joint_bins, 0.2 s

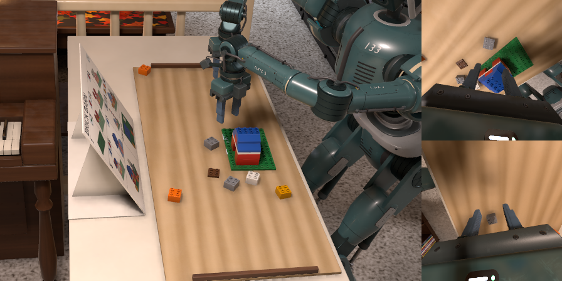R joints 113 68 -114 122 -84 83 -34, 378 -288 99, 1 1 -100, 100 -9 1, 48. L joints 96 5 -90 72 96 -93 -2, 488 -32 133, -2 1 -100, -94 -35 2, 48. Torso joints 339. Base. Camera 1249 1351 1189, -37 -72 -59, -91 40 9

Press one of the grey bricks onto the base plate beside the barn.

123 152 125 126 117 129 99 112 116 111 123 99 119 137 116 111 128 128 128 128
